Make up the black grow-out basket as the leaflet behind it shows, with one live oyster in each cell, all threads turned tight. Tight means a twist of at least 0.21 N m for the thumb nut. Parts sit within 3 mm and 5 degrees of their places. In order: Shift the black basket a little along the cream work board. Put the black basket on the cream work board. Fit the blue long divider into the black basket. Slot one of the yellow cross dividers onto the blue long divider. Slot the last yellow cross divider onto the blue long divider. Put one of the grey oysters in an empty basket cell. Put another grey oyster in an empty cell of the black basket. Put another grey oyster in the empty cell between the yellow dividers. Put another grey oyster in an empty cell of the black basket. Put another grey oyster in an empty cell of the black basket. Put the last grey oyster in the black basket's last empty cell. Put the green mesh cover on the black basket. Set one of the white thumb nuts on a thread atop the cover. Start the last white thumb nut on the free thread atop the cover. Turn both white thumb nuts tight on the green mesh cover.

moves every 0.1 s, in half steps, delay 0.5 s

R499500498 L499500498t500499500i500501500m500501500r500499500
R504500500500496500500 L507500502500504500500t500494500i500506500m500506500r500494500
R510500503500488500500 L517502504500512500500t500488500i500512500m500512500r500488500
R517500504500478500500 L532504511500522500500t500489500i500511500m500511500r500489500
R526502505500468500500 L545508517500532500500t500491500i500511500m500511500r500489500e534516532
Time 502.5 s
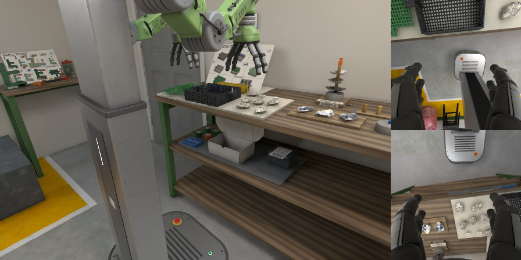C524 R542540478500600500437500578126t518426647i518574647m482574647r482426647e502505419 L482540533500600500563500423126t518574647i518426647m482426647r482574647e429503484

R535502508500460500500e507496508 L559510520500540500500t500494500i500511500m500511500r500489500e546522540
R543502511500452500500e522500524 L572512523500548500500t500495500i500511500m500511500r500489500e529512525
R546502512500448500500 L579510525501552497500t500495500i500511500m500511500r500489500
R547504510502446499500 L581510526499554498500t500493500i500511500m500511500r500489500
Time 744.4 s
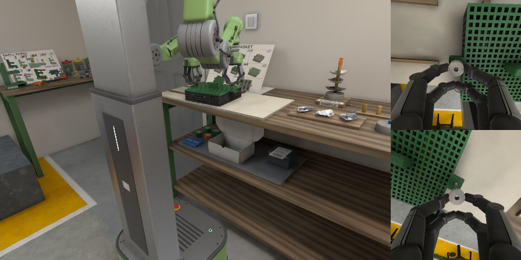C524 R540567541500600500597500475021t519484646i518521646m482504641r482495641e513525472 L490574589501600500575500434021t518518646i518482646m482495641r482505641e443526529

R502506506
R501506504
R501506504
R498508501
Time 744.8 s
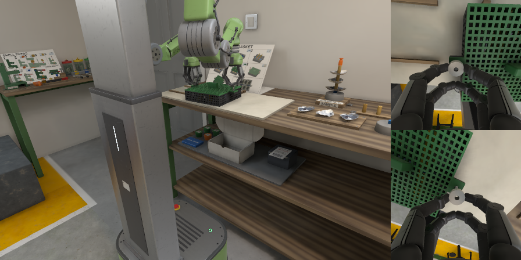C524 R540568543500600500597500475021t519484646i518521646m482504641r482495641e514525473 L490574589501600500575500434021t518518646i518482646m482495641r482505641e443526529

R499510498
R499510498
R500510500
R499510498
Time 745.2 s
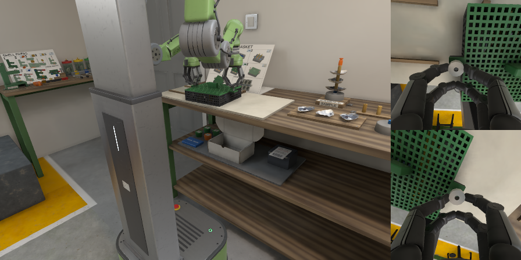C524 R540570544500600500597500475021t519484646i518521646m482504641r482495641e514525474 L490574589501600500575500434021t518518646i518482646m482495641r482505641e443526529

R499510498
R499510498
R499506498
R499504498
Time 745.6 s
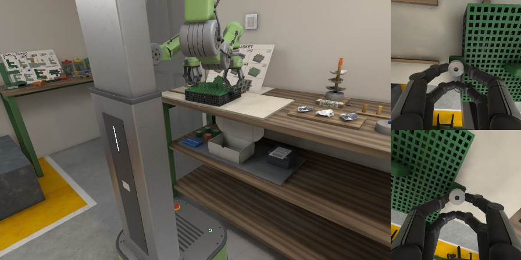C524 R540572544500600500597500475021t519484646i518521646m482504641r482495641e514526474 L490574589501600500575500434021t518518646i518482646m482495641r482505641e443526529

hold
hold
R497504500500514500500 L498502501498512501500
R496506501500530500500 L497502502498530501500
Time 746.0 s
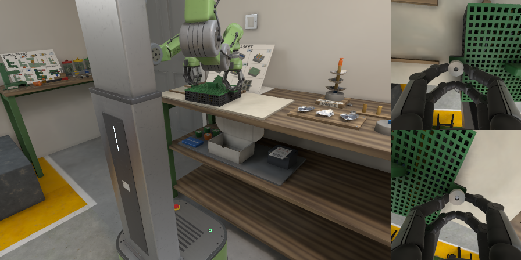C524 R541574544500600500597500475021t519484646i518521646m482504641r482495641e514527474 L490574589501600500575500434021t518518646i518482646m482495641r482505641e443526529

R492506503498550501500 L493502505500552500500
R491506504498572501500e499500506 L493504507500572500500e502522506
R489506508498592501500t500528485e500502507 L494504512500592500500e503516505
R490506510500606500500 L496502515500606500500
R491506511500612500500 L497502517501612502500
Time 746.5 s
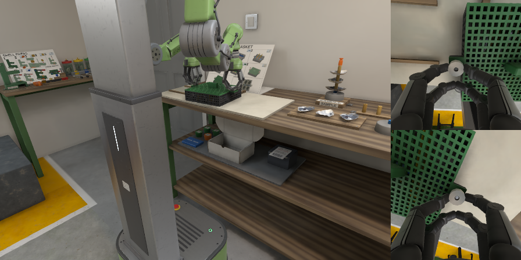C524 R540574544501600500597499474021t519484646i518521646m482504641r482495641e514528474 L490574589501600500575500433021t518518646i518482646m482495641r482505641e444526530

R494506512498614501500 L502502516501612502500
R498506514500616503500 L504502517501614502500
R501506512500616503500 L508502514500614500500
R503506510498614501500 L511502512500614500500
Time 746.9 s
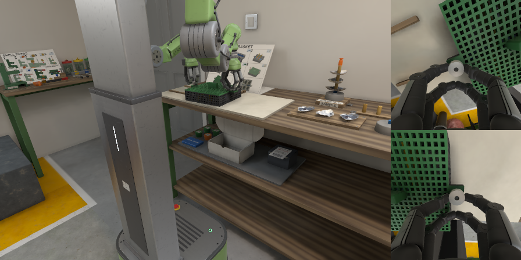C524 R538574546501600500571500430021t518484646i518521646m482504641r482495641e514528475 L488574591501600500532500405021t518518646i518482646m482495641r482505641e444529531

R507506510498614501500 L513502511500614500500
R510506507500614500500 L515502507501614502500
R511506505501616502500 L517502503501614502500e510502507
R514506502500616503500e506512505 L516502498500614500500e508500504
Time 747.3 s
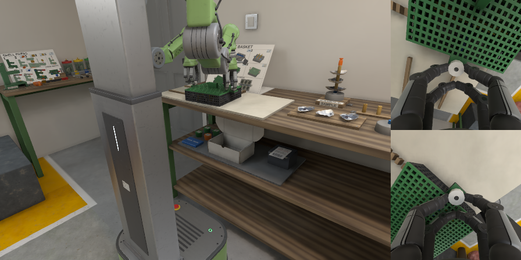C524 R537574550501600500497500400021t518483646i518521646m482504641r482495641e514532479 L489574595500600500452500412021t518519646i518482646m482495641r482505641e446531534

R514506500500616503500e506502505 L515502494500614500500e507502503
R514506495498616501500e504498502 L516502491502614499500e504504499
R514506492500614500500e503498498 L514502488502614499500e503504498
R512506489500614500500e502498496 L511504485500614500500e501504494
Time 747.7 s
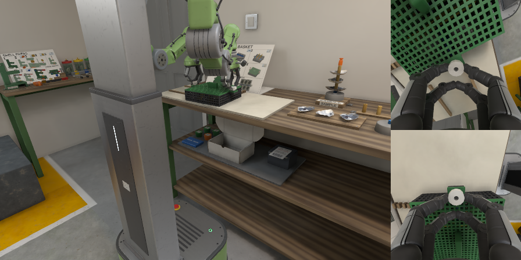C524 R539574553501600500425501434021t518483646i518520646m482504641r482495641e516534483 L492574597500600500403500476021t519518646i518482646m482495641r482505641e448533537

R511506487501614502500e499500496 L507504483500614500500e500504493
R507506485501616502500 L504504482499614498500e497504490
R504506482500616500500e501512494 L502504482499614498500e495504489
R500506483500614500500e498512487 L498502480500614500500e494500487
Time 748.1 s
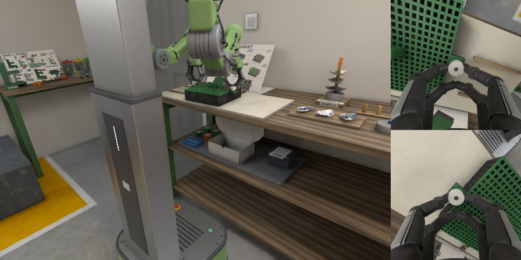C524 R543574554500600500401500511021t518483646i518520646m482504641r482495641e517534484 L495574596500600500416500555021t518518646i518482646m482495641r482505641e450533538

R498506484500610500500e497510485 L496504481500612500500e491498487
R495506486500590500500e497508490 L494504485499590498500e492500489
R494506492500564500500t500531484i500460477e497506492 L495502489499562498500
R495506496500534500500 L497504492499532498500
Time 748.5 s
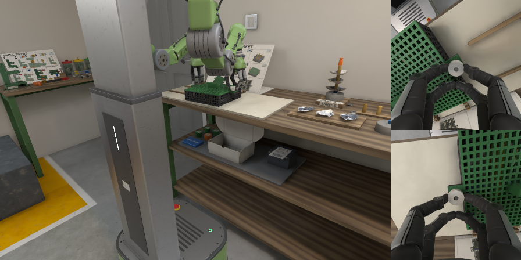C524 R546574551500600501441500581021t518483646i518520646m482504641r482495641e518535483 L497574593500600500484500599021t518518646i518482646m482495641r482505641e450533536

L499504496500512500500
R496506501500504500500
hold
L500502497497500500500
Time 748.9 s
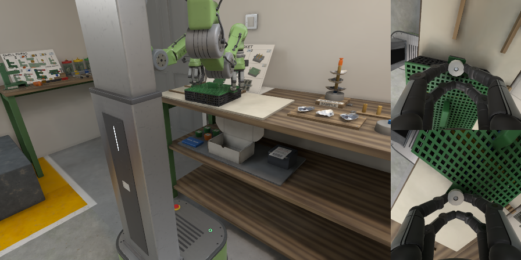C524 R547574548500600500512500599021t518482646i518519646m482504641r482495641e518536480 L496574590500600501556500583021t518519646i518482646m482495641r482505641e448533534

hold
hold
Rt501524489i500468485m500479488r500521488 Lt500477490i500533484m500518490r500481490
R497506502500500500500t500508497i500488496m500492496r500508496 Lt500492497i500512496m500507497r500493497
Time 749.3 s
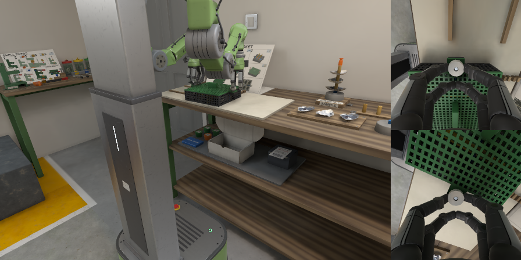C524 R546574547500600500527500596021t518482646i518519646m482504641r482495641e518536480 L496574590500600501567499574021t519518646i518482646m482495641r482505641e448534533

R497506502500498500500t500499500i500500501m500501500r500499500 L502504496500498500500t500501500i500500501m500499500r500501500
R497506502500494500500t500499500i500501500 L503504498500494500500t500501500i500499500
R497502502499484498500t500499500i500502500m500501500r500499500 L503502498499484498500t500502500i500499500m500499500r500501500
R498498504499472498500t500499500i500503500m500501500r500499500 L503498500499470498500t500502500i500499500m500499500r500502500
R499496506500452500500t500496500i500506500m500508501r500492501 L503496505500450500500t500506500i500495499m500492501r500508501
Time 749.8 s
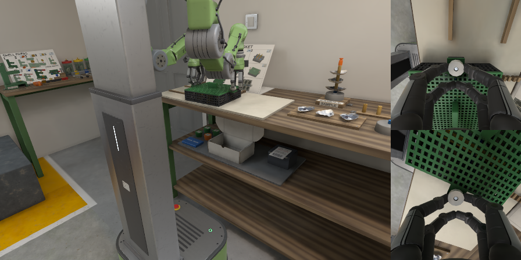C524 R546574547500600501527499596021t518482646i518519646m482505642r482495642e518536480 L496574590500600500567500574021t519519646i518482646m482495641r482505641e448534534

R499494508500434500500t501494500m500514503r500487503 L503494508500430500500i500494499m500487503r500513503
R497496510500416500500i500503500m500515503r500486503 L503496510500410500500i500495500m500486504r500514504
R494498512500404500500t501499500m500511503r500489503 L502498513500398500500t500500501i500498500m500489503r500511503
R491498511501398502500t500501500m500507502 L499498516500390500500t500499500m500493502r500507502
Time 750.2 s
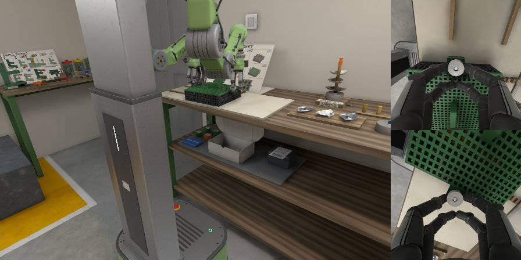C524 R546575548500600501523500597026t518479646i518520646m482507642r482493642e518536480 L496575590500600500565500576026t519521646i518479647m482493641r482507642e448534534

R490498510503396500500r500496501 L495498513500390500500i500501500
R489500508502394499500 L491498511500390500500
R485498506500396500500 L488498511501390502500
R483498504500396500500m500501500 L487498509501390502500m500499500r500501500e497490502
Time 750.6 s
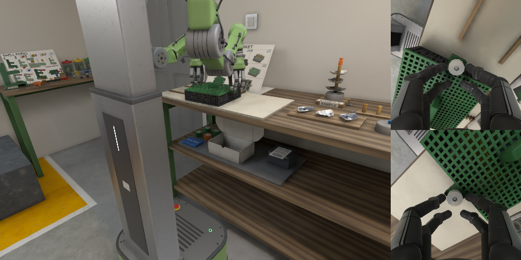C524 R546574550500600500475500597037t518473647i518526646m482518645r482481645e518533482 L497574592500600500519500598037t519527646i518474646m482482644r482518644e449530535

R484500499500396500500 L485498506502390499500
R485500496500394500500 L482498503502388499500
R484498494502396499500 L482500498500390500500
R484498492501396502500e495498493 L484500494500390500500e494490495
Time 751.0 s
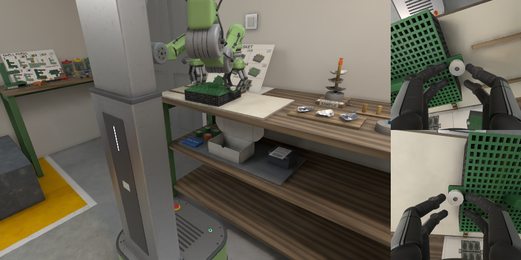C524 R544574553500600500415500552036t518474647i518526646m482525647r482475646e517530483 L496574595500600500442500581036t519526646i518474646m482475646r482525646e449526536

R486498488500396500500e499504498 L484500492500390500500e493498493
R490498485500394500500e498506497 L486498490500388500500e493504493
R491500484500394500500e497506495 L486498488500388500500e494506492
R496500483500396500500e499504496 L490498485500390500500e493506490
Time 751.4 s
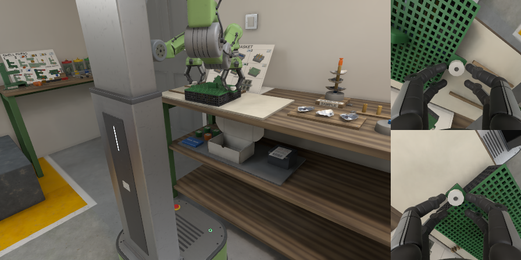C524 R541574553500600499402500478036t518474647i518526646m482526647r482475646e516527482 L493574597500600500401500513035t519526646i518474646m482474646r482526646e448523535

R497498482501396502500 L493498483500390500500e493506490
R499498481501396502500e497494490 L496498481500390500500e496506491
R503500480502394499500e500502493 L499500481498390501500e496502491
R507502483502394499500e500508493 L502500482498388501500e497502492
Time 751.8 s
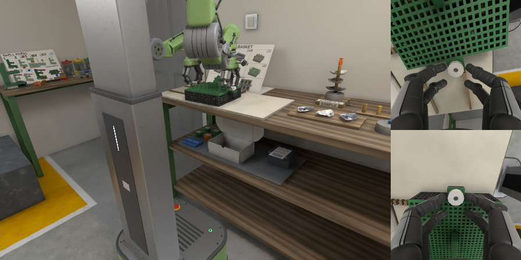C524 R538574552500600499445499416036t518474647i518526646m482526647r482475646e515527480 L490574596500600500422500437035t519526646i518474646m482474646r482526646e446522533

R510498486500400500500e501506494 L504500482500392500500e498506494
R508500487500420500500 L507500485500414500500e499504496
R504498492500444500500 L506498491500440500500
R502498496500470500500 L504498495500468500500
